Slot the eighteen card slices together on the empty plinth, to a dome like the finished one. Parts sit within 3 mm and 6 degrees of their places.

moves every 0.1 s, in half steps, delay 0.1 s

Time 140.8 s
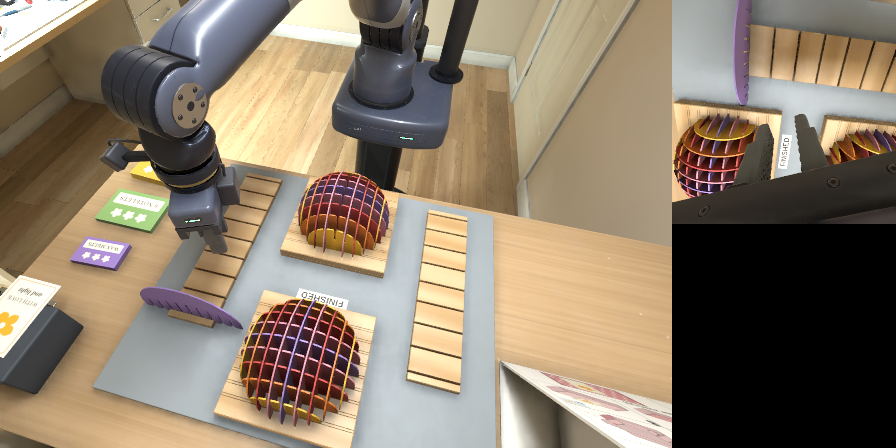C553 R456609318500600500495500600024e496529390

R427530450500550500500
R445534463498536502500
R466534477498522502500
R486518490498510502500
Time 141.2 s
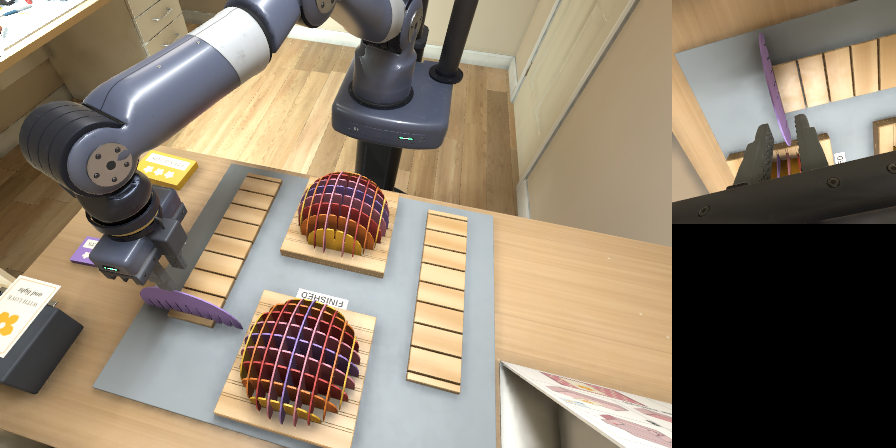C553 R443617310500600501524499597024e488548382

R496506498
hold
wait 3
R502496502
hold
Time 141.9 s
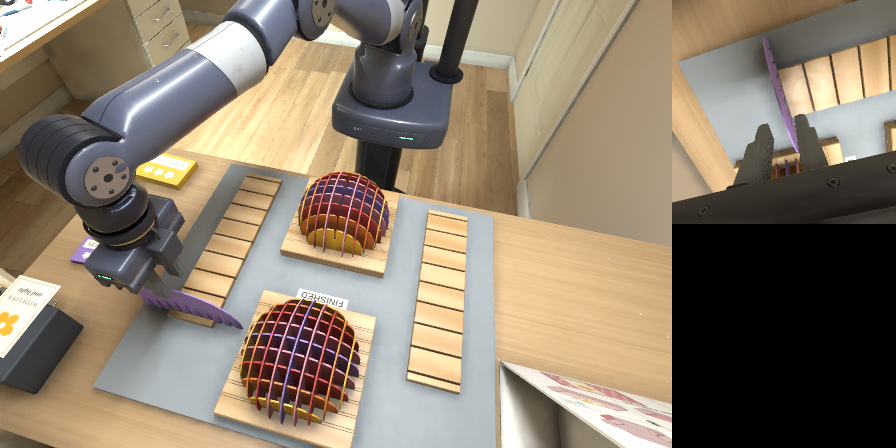C553 R443618309500600500525500597024e487549381

hold
hold
R500514502
R500528502
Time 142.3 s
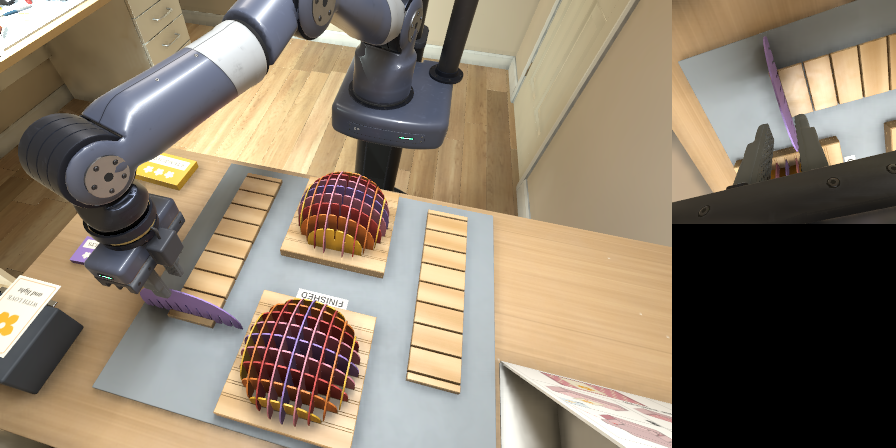C553 R443620309500600500525500597024e487549381

R500528502
R502518502500500500492
R502510502
R500506502500500500480
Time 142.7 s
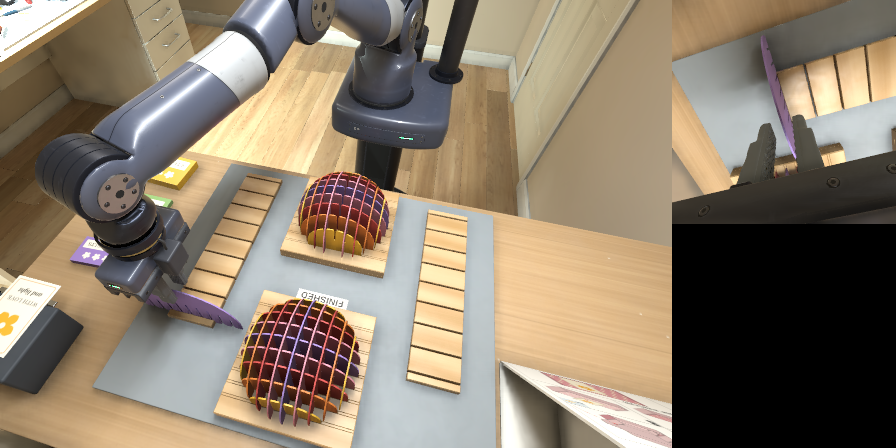C553 R443624309500600500525500597012e487550381

hold
hold
hold
R502494502
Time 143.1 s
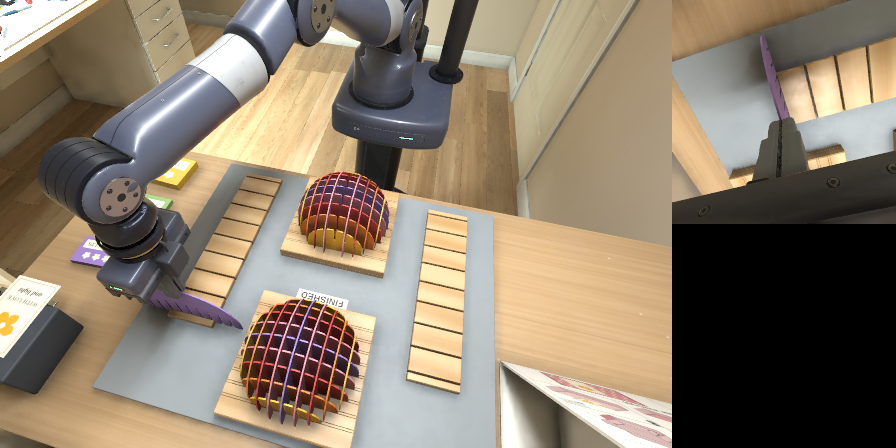C553 R443624309500600500525500597001e487550381

R502478502
R504458504500498500500
R516444514500484500500
R533440527500470500500
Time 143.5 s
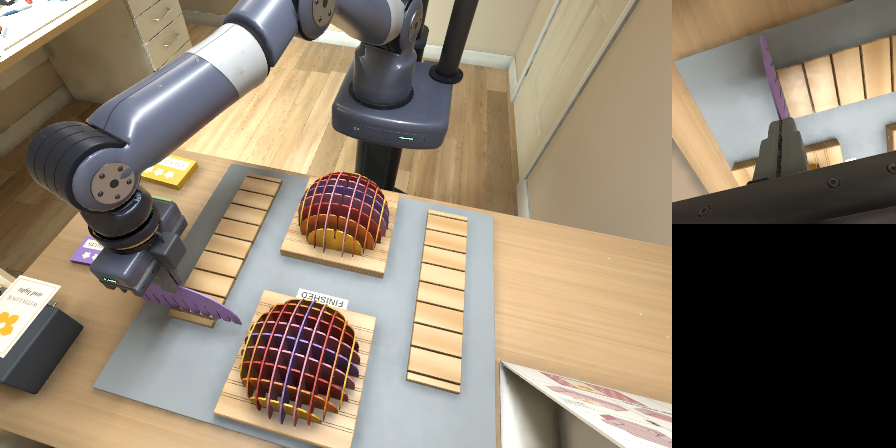C553 R445615311500600500517500599001e488546382

R551440541500458500500
R565442551500450500500
R571450555500448500500
R573454558500446500500
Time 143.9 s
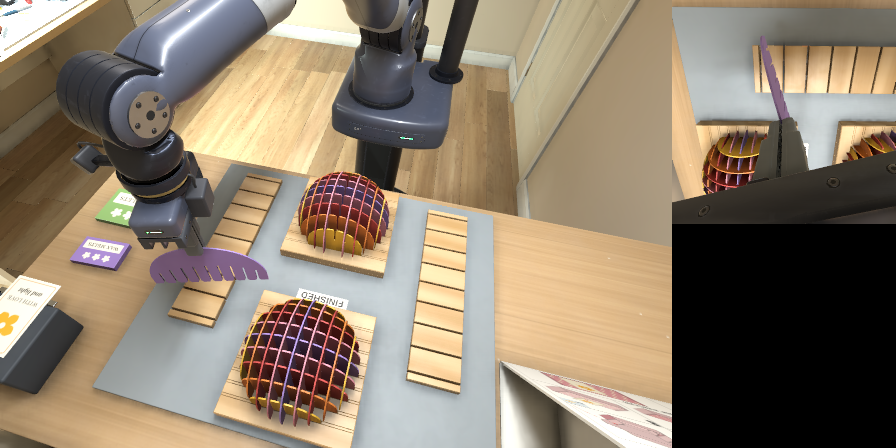C553 R457604320499600500485500599001e498526393

R575456560500444500500
R575460560502446500500
R577464560502446498500
R577466560502446498500
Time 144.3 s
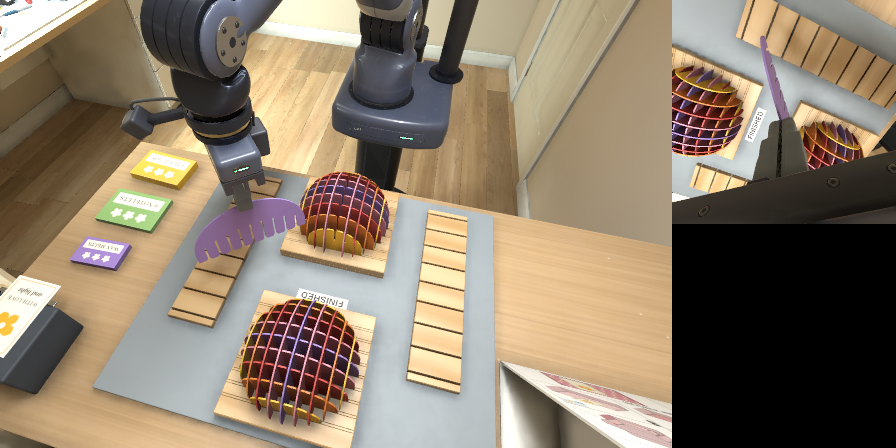C553 R474596333499600500445500584001e509510406

R575470560502448500500
R577472560500446500500
R579476562500446500500
R577482562502448500500
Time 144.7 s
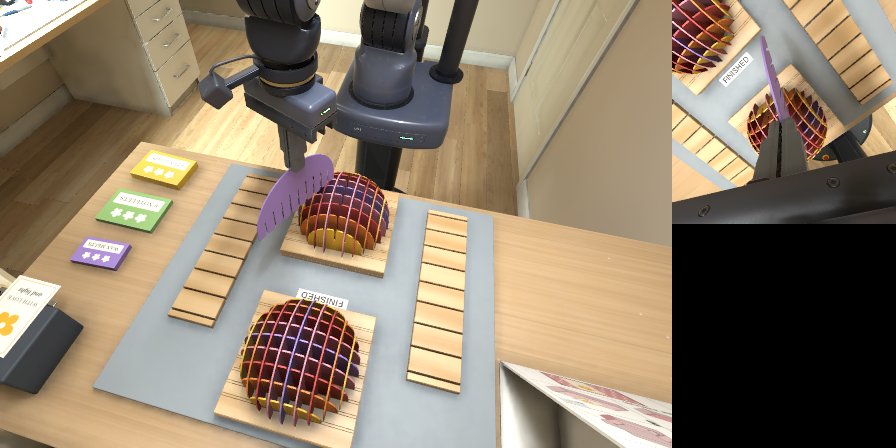C553 R491590346499600500416499555001e519501421

R571492559502450498500
R561502551502458498500
R543514535500472500500
R524520519500488500500
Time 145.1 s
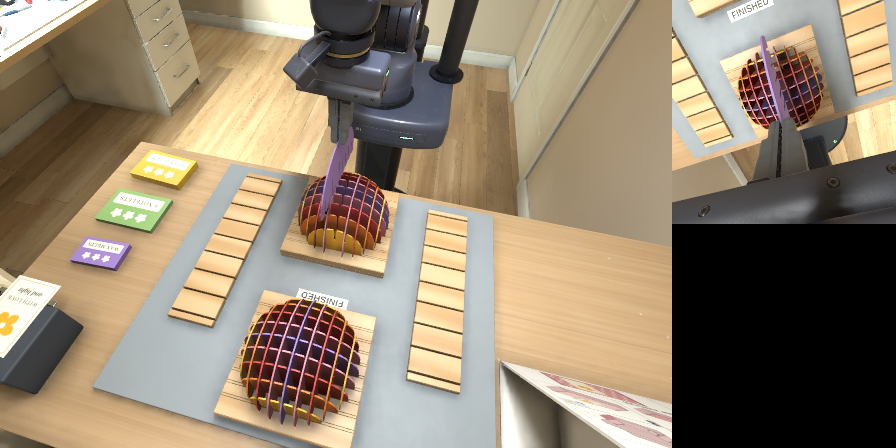C553 R505590356499600500404499526001e526497432

R510514510502496498500
R502504502
R498500500500500500500
hold
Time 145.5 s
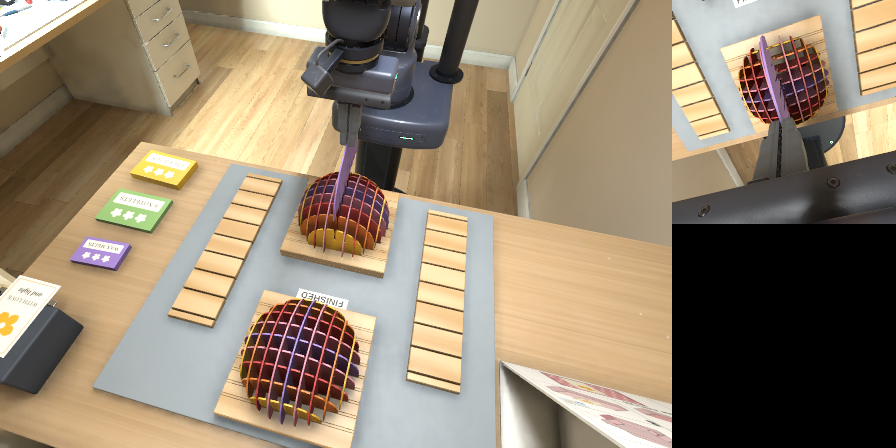C553 R506592357499600501403499524001e526497432

R500500502
R500504500
R498510498
R498516500
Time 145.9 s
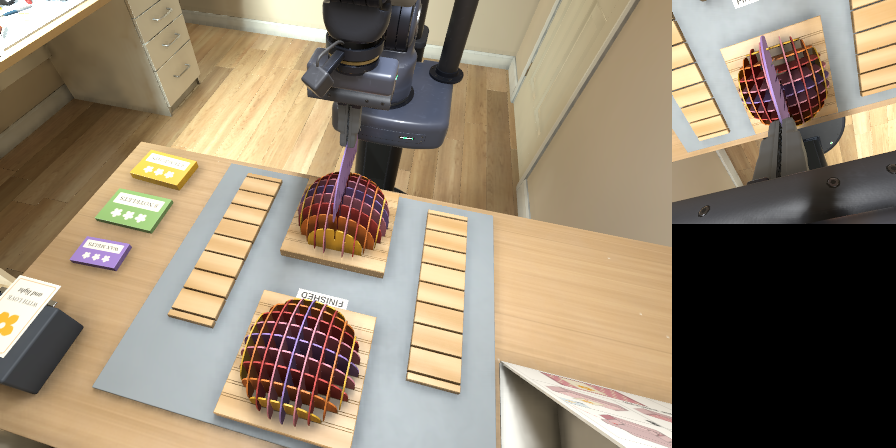C553 R506594357499600501403499524001e526497431

R498520502
R498526502
R498532500
R500534500
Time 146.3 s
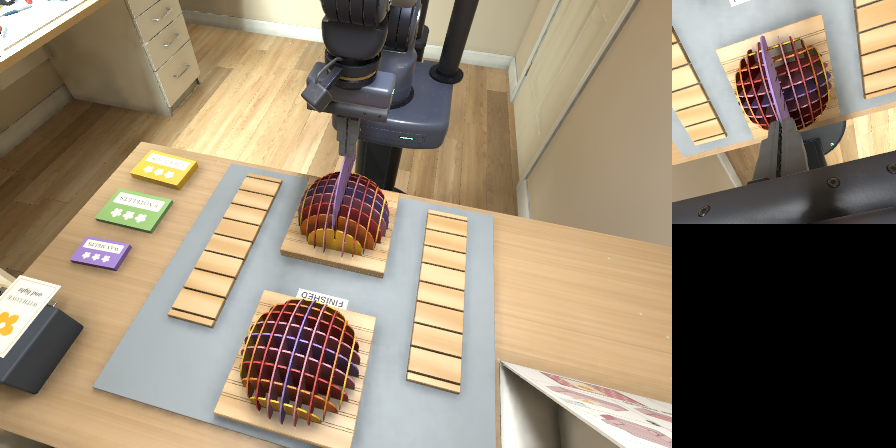C553 R506599357499600501403499524001e525498428

R500534502
R500534502
R500532502
R500534502
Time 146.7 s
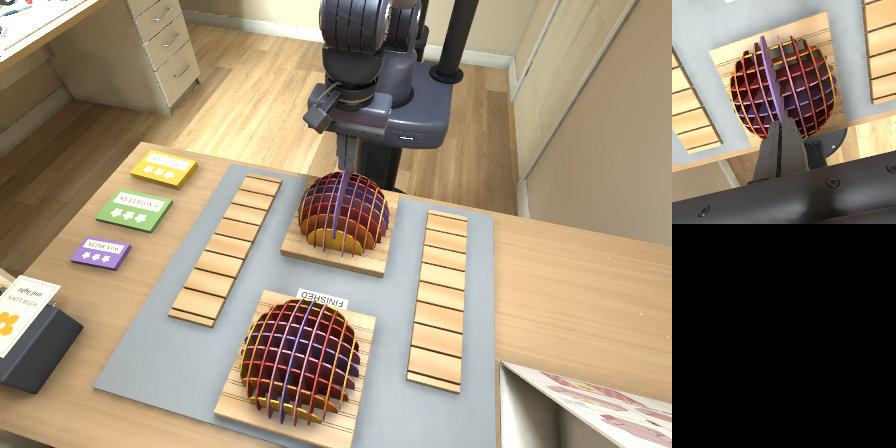C553 R506608357499600501403499524001e524499424

R498534500
R498534500
R500530502
R500522502
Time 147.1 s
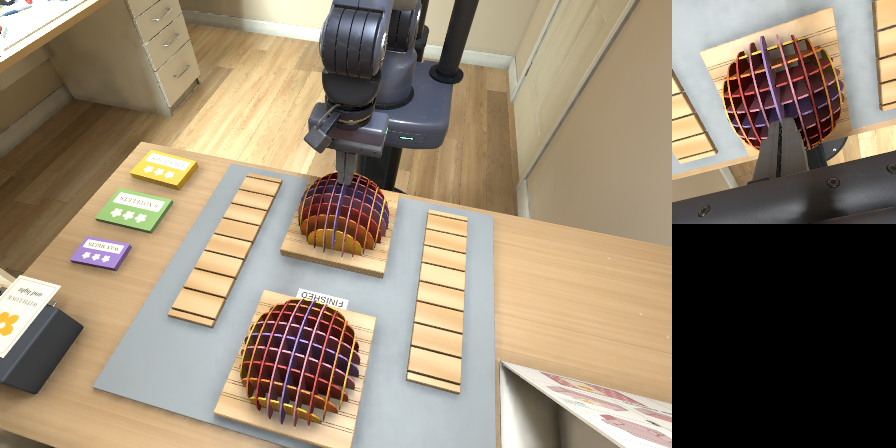C553 R506614357499600501403499524001e523501420

R500514502
hold
hold
hold
R498500500500500500510
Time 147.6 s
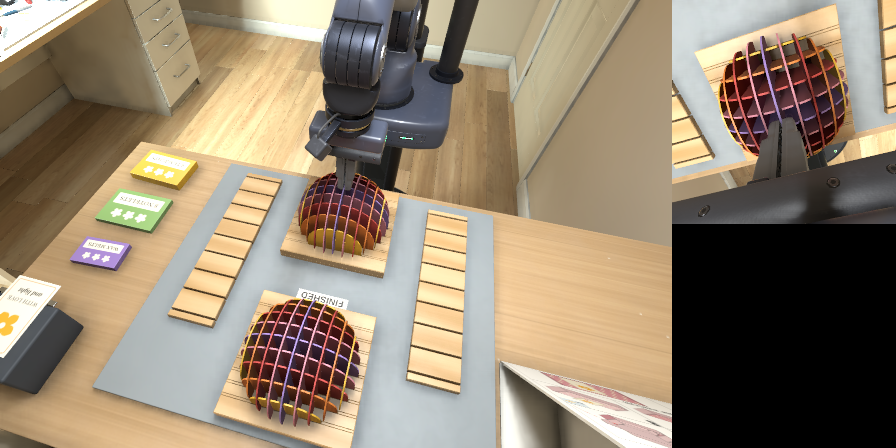C553 R506616357499600501403499524001e523502419

R498500500500500500507
hold
hold
R500488502
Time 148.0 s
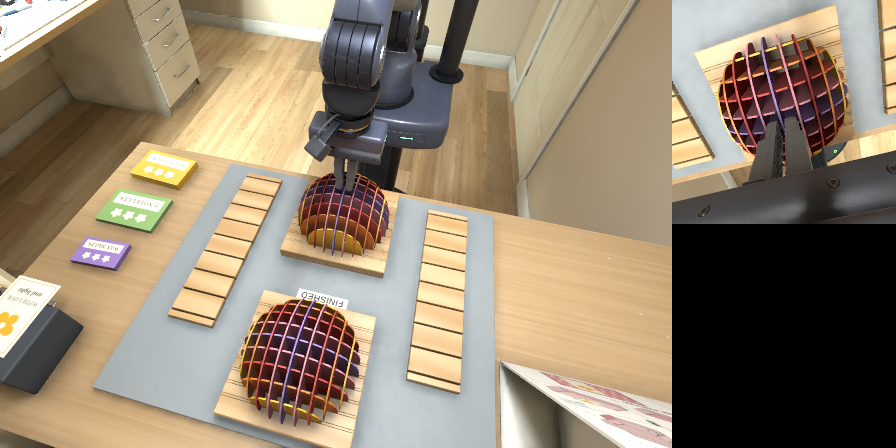C553 R506616357499600501403499524006e522502419

R502470502
R512454502498500500540
R528442501500500500540
R546440501500500500540
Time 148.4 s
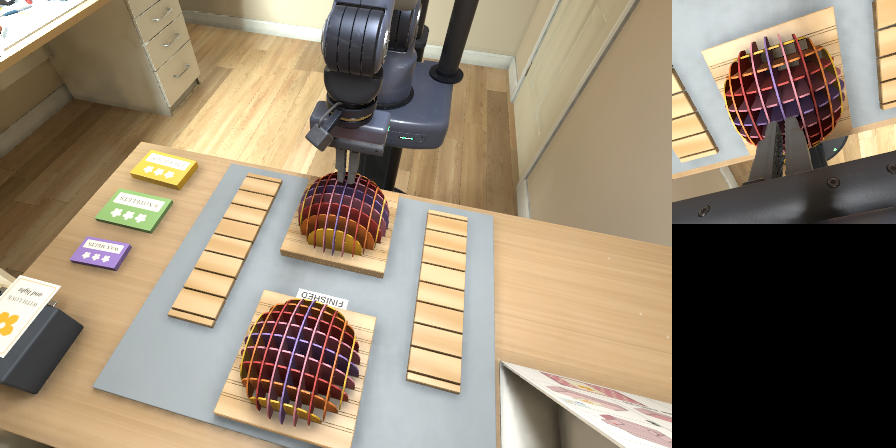C553 R508609357499600500403499524014e525499425

R562444501500500500540
R568452503500500500540
R566462503500500498540
R556472501500500498540
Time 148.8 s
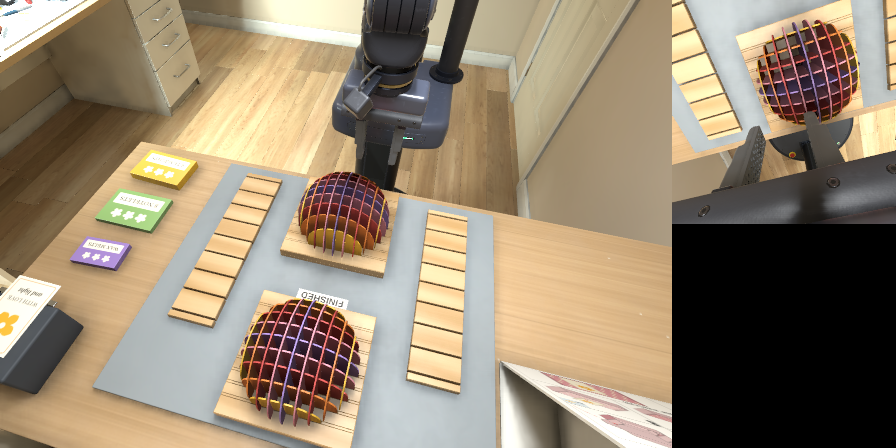C553 R522598357499600500403499524050e530497432

R544480501500500500540
R528488501500500500540
R510494502502500498537
hold
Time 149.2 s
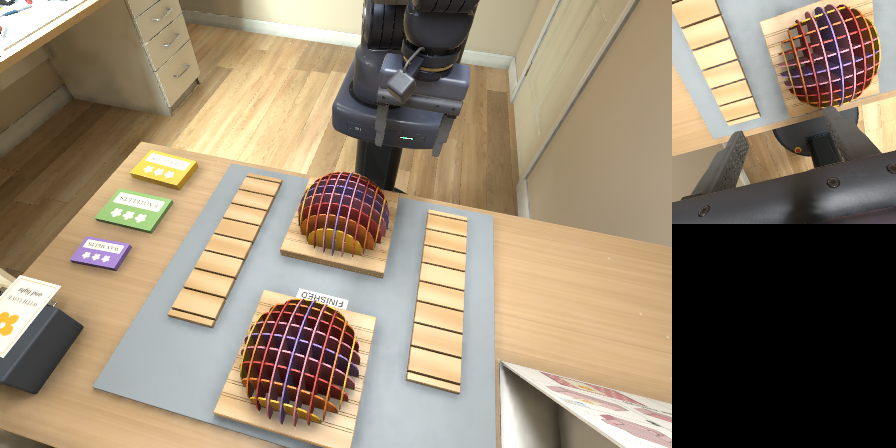C553 R530594357499600500403499524086e531497433

R498500500
hold
hold
hold
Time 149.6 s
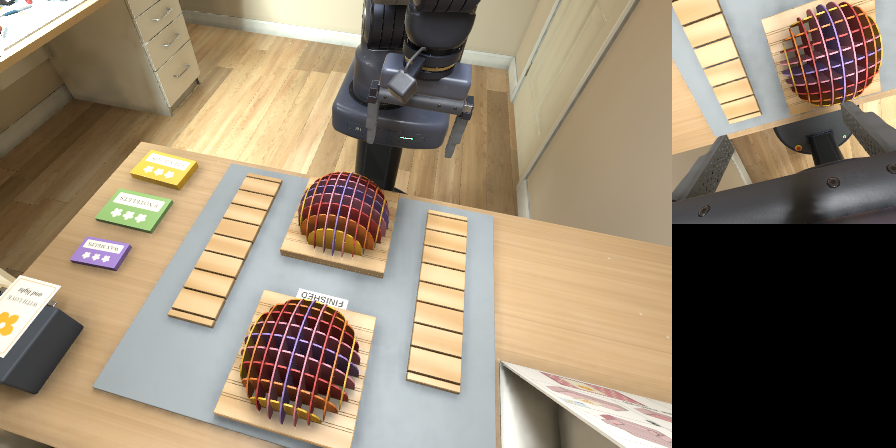C553 R530594357500600501403499524110e531497433

R498502502
hold
hold
hold
hold
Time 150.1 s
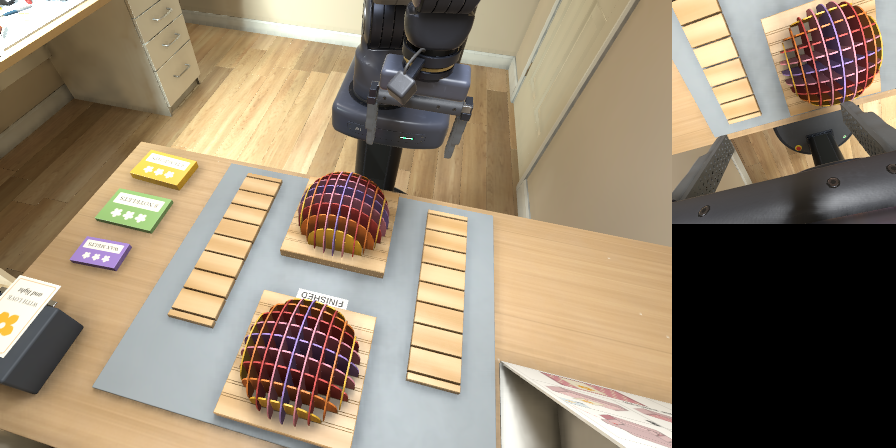C553 R530594357500600501403499524110e531497433

hold
hold
hold
hold
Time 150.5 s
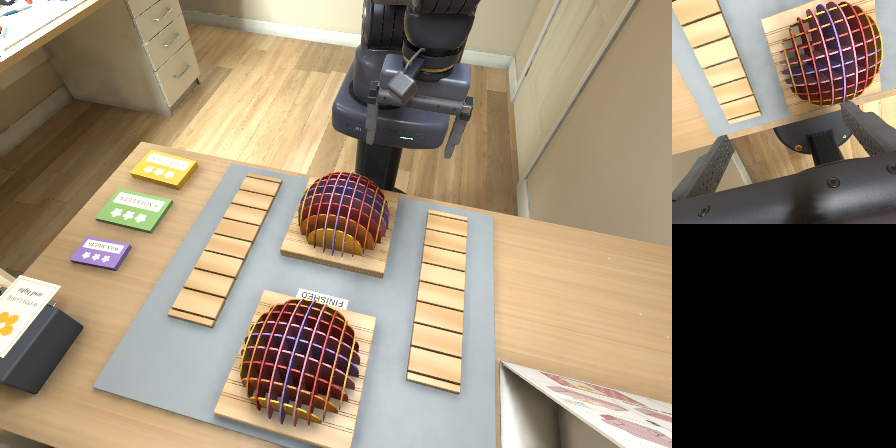C553 R530594357500600501403499524110e531497433

hold
hold
hold
hold
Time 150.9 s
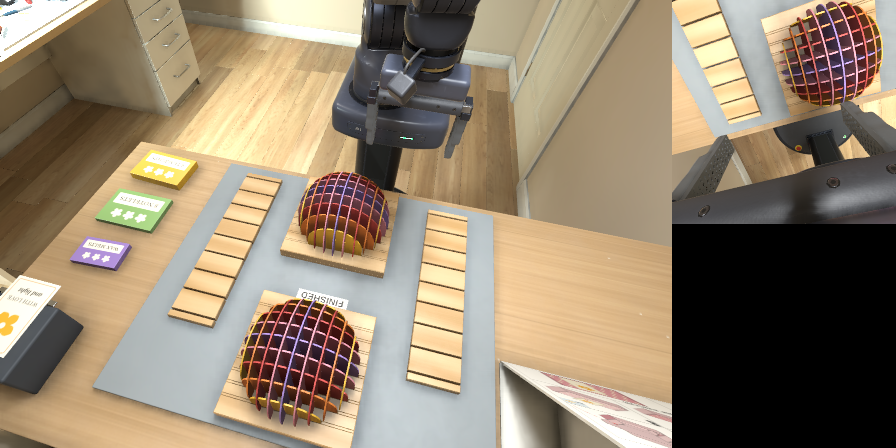C553 R530594357500600501403499524110e531497433

done
